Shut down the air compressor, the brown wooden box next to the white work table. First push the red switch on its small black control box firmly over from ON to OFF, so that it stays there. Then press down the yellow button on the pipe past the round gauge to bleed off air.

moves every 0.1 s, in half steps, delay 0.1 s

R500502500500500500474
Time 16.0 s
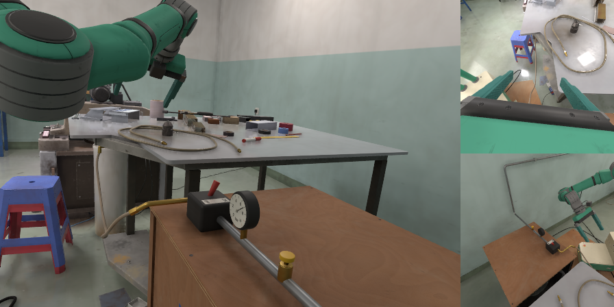C513 R438517473458568560589520541128e444503344

R504502499500502500500
R509504495498504501460
R515508494496510499475
R522512490496516499465
R530514487494522500500
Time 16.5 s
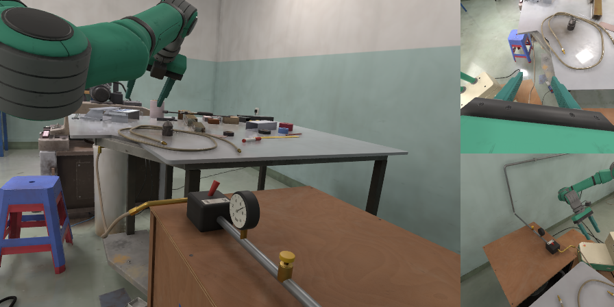C513 R441518473461570560591520536062e444503343

R537516483492526500474
R544518481489530499500
R550522477489534499475
R554524476489534499500
R557526473489534499500
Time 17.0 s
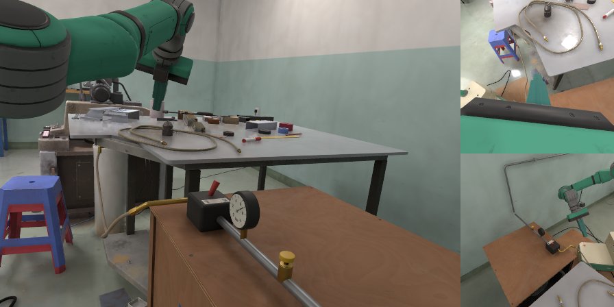C513 R452522467478575563597522507000e442502336

R557526475489534497500e494496485
R557526475489536497500
R555528476487536499500
R557528473487534499500
R557530475489534497500
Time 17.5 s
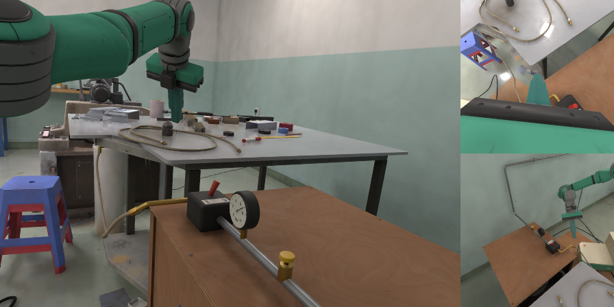C513 R468529461499582558594520474000e440501332

R555530476489536497500
R554530476489536499500
R554530476489534499500
R553534474487534499500
R553536474487534498500
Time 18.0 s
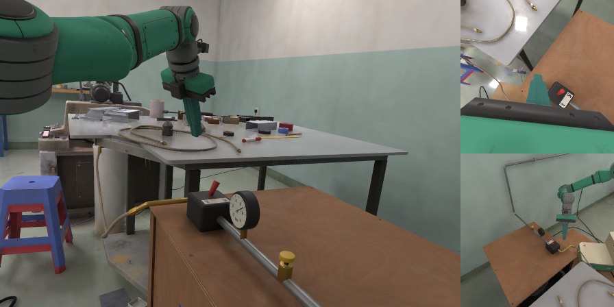C513 R483537454517587547581515443000e440501332

R552536477489534497500
R550538477489536499500
R550540477489536499500
R548542478487534498500
R543544482489530497500
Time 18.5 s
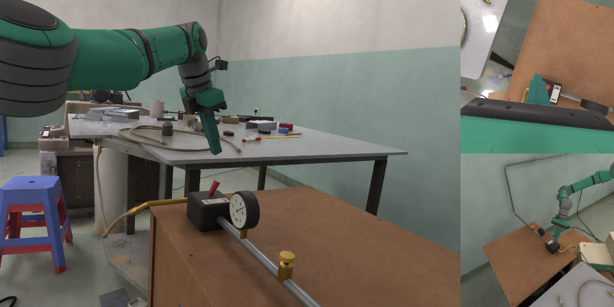C513 R497547447530591529558507419000e442502337

R537546483491528498500
R531542485493522498500
R523538487494516500500
R514534492496510499500
R511530495
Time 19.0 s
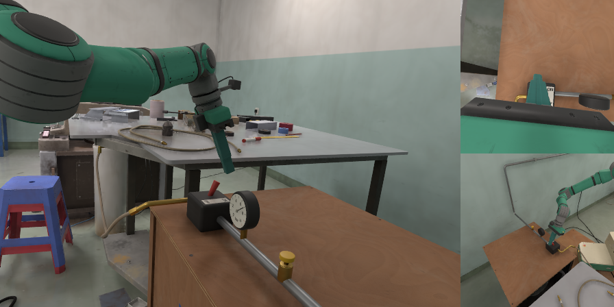C513 R506558443535592516539501408000e444504343

R507526496500502500500
R503524497
R502522499
R500518500
R500512500
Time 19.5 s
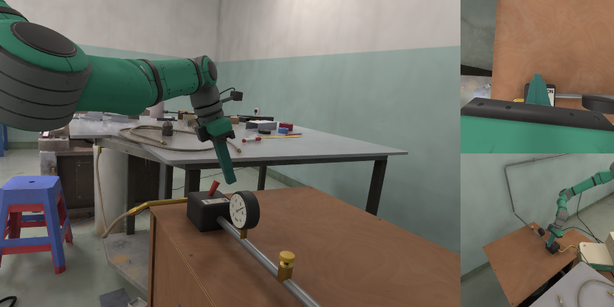C513 R507564443535592515538500407000e442507344

hold
hold
R499502498
hold
R499502498
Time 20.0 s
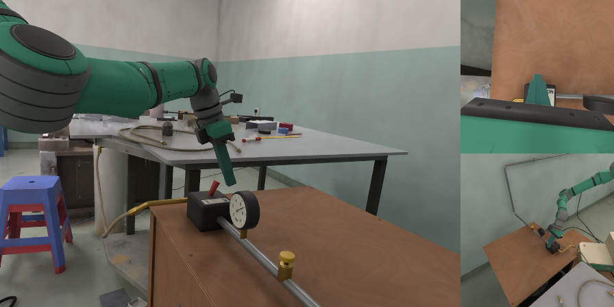C513 R507565442535592515538500407000e442507344

R491502496
R485504490
R482506482e485510484
R482504480
R480498483
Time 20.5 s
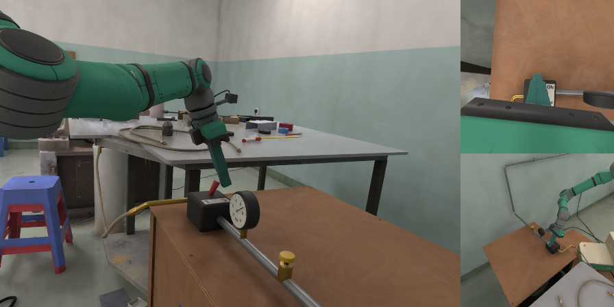C513 R504565441535592515538500407000e440509342

R479496485
R475498486
R476500488
R478502490
R481502493
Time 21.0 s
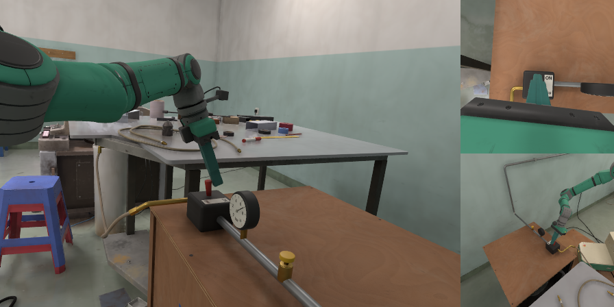C513 R498564436536592515538500407000e436510337

R489502497
hold
hold
hold
R500502500
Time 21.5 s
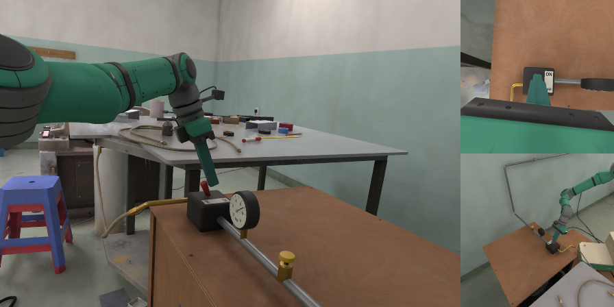C513 R496564435536592515538500407000e435511335

hold
R501504502
hold
R500504500
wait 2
R499500498
R503488495
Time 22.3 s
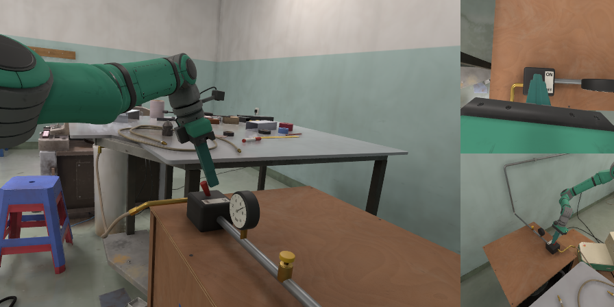C513 R496564436535592515538500407000e435511336

R508474491499502498500
R517458479499506498500
R525444464500510500500
R537440441500514500500
R543448425500516500500
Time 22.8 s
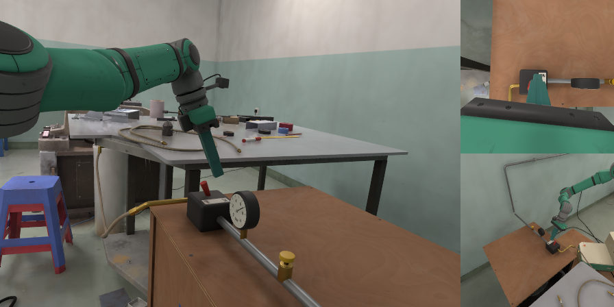C513 R499555431537592513534500406000e437507333

R547458416499518498500
R549468409499518498500
R547480410499518498500
R550488405499518498500
R551498402499518498500
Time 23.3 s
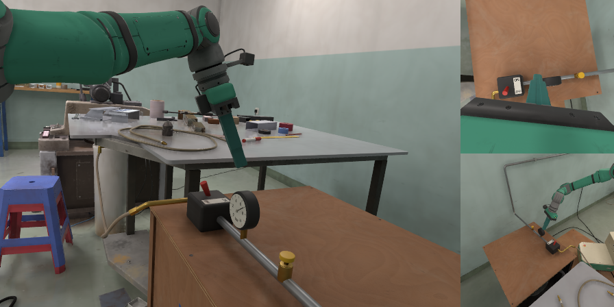C513 R512544408540592507518500402000e434500322

R551506400499518498500
R549518403499518498500
R548528405499518498500
R543544411499518498500
R538556421501516498500
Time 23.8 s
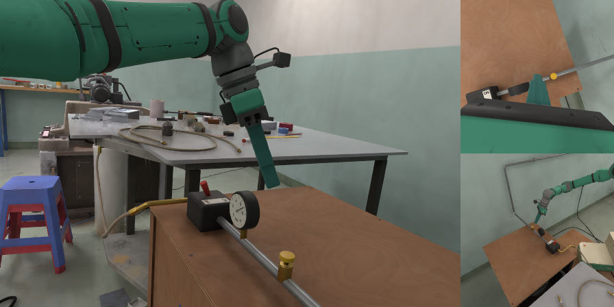C513 R525546382541591500501500400000e428499314

R529566442499510498500
R520568461499506498500
R512558478
R505542488
R501522496
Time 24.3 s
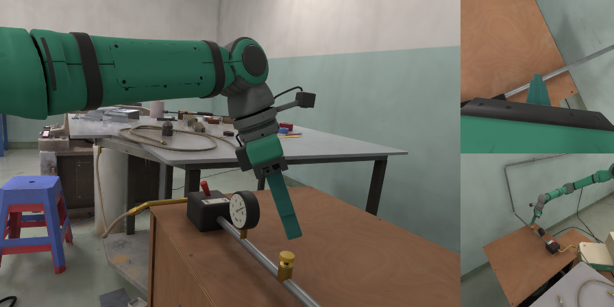C513 R533562367542591497492500400000e423504314

hold
hold
hold
R501508502
R501514502
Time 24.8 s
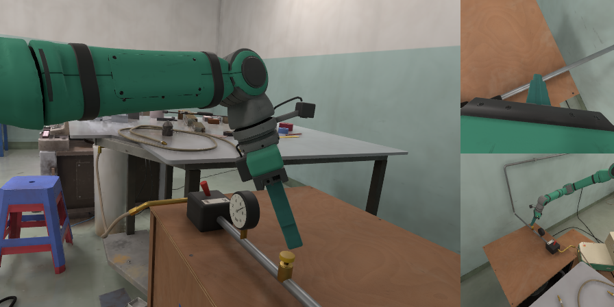C513 R533565366542591497492500400000e423506314

R501520502
R501522502
R501522502
R502522499
R502524499
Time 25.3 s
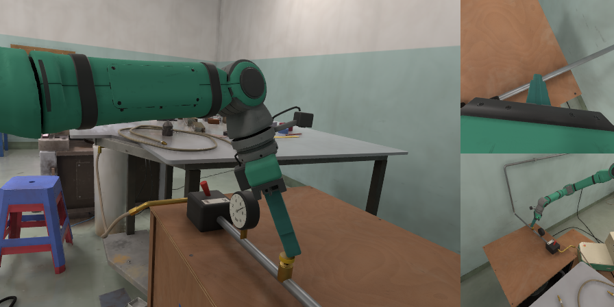C513 R533569366542591497493500400000e422507315

R502522499
R500524500
hold
hold
hold
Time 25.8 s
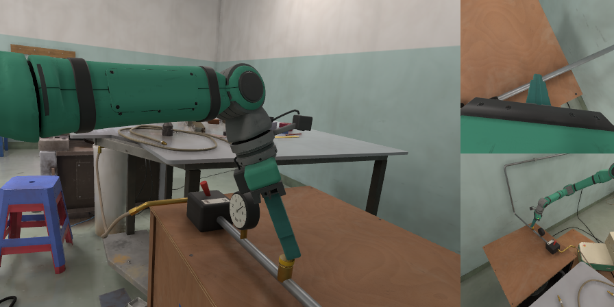C513 R533570366543590497493500400000e422508315

hold
hold
hold
hold
hold
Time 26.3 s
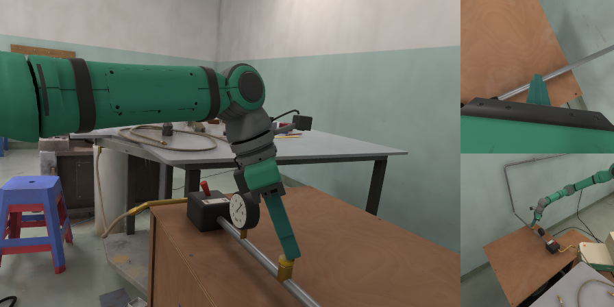C513 R533570366543590497493500400000e422508315

hold
hold
hold
R501524502
hold
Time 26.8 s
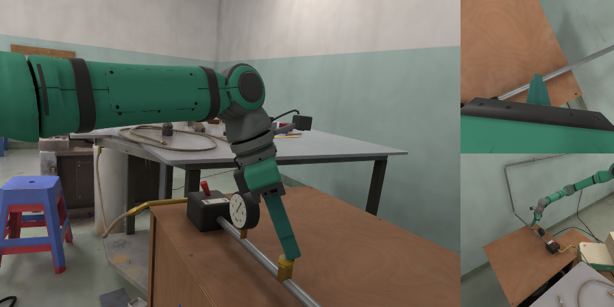C513 R533570366543590497493500400000e422508315

hold
hold
hold
R502524499
hold
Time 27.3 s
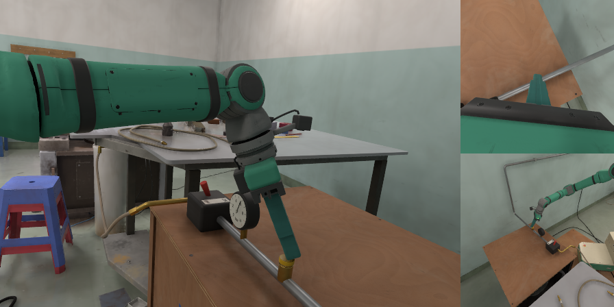C513 R533570366543590497493500400000e422508315

R501522502
hold
hold
hold
hold
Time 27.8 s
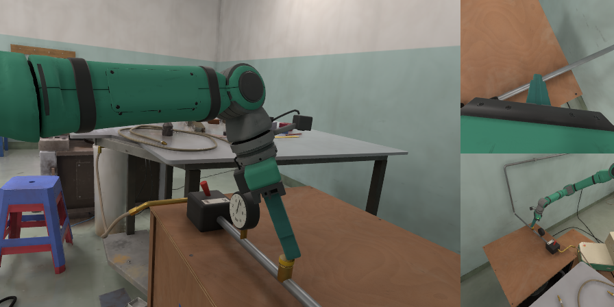C513 R533570366543590497493500400000e422508315

R502524499
hold
hold
hold
hold
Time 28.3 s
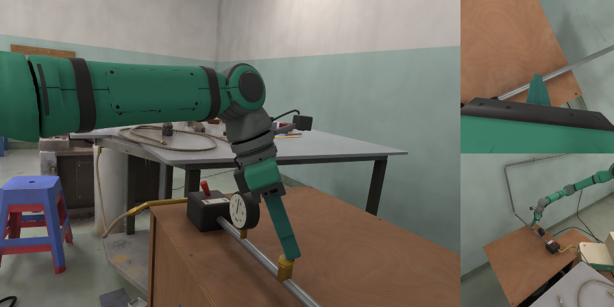C513 R533570366543590497493500400000e422508315

hold
hold
hold
R500520500
R500508500
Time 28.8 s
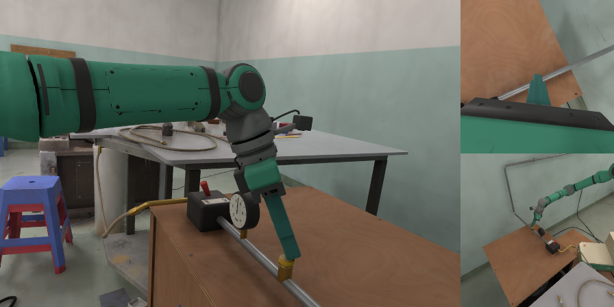C513 R533570366543590497493500400000e422508315

R498492501
R488462501
R476438503500502500540
R455424502500500500540
R433424505501500502540
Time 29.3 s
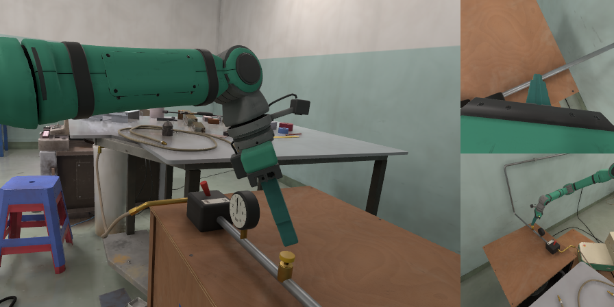C513 R530561367543590497492500400007e421505313

R412434506501500502540e465496466
R402450507501500502540
R407468508499500502540
R419480509499500502540
R440490507501500502513
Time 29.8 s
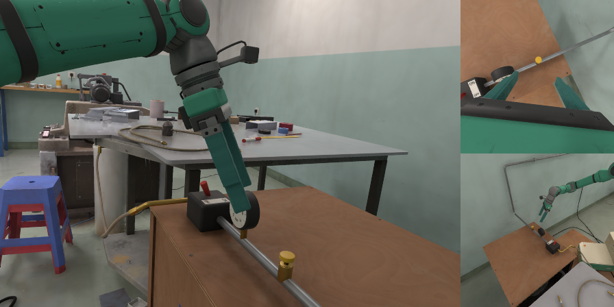C513 R508545368543590497492500400115e411505304

R459496503
R480500502
R492502500
hold
hold
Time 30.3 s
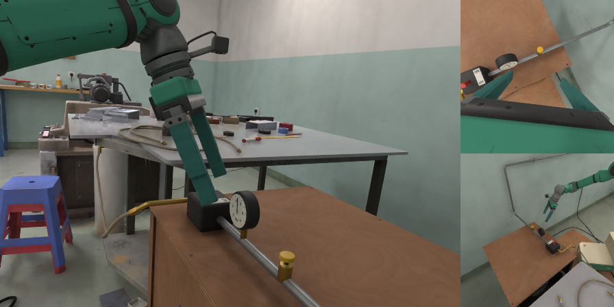C513 R498543369542591497492500400128e406507302

hold
hold
hold
hold
hold
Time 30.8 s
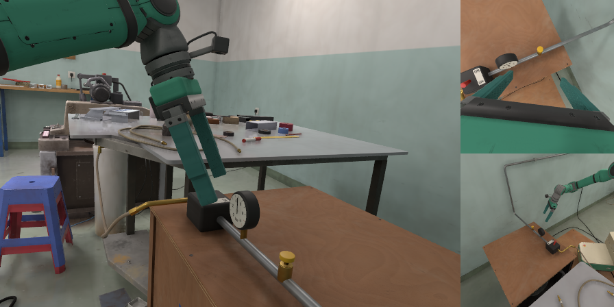C513 R498543369542591497492500400128e406507302

hold
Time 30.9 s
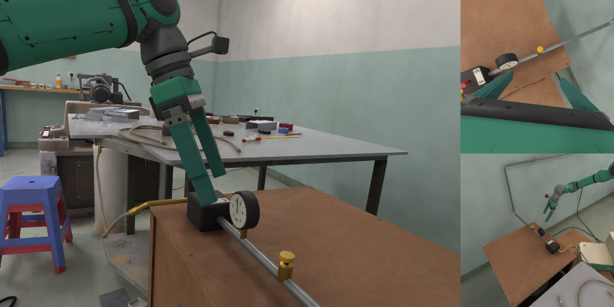C513 R498543369542591497492500400128e406507302

hold
hold
hold
hold
hold
hold
hold
hold
hold
hold
hold
R499502498
hold
hold
hold
hold
hold
hold
hold
hold
hold
hold
hold
hold
hold
hold
hold
hold
hold
hold
hold
hold
hold
hold
hold
R500502500
hold
R500502500
R501502502
hold
hold
R500502500
R499502498
hold
R500502500
hold
hold
hold
hold
hold
hold
hold
hold
hold
hold
hold
hold
hold
hold
hold
hold
hold
hold
hold
hold
R500502500
hold
R499502498
hold
hold
hold
hold
hold
hold
hold
R501502502
hold
hold
hold
hold
hold
hold
hold
hold
hold
hold
hold
hold
hold
hold
R500502500
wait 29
R498502501
done
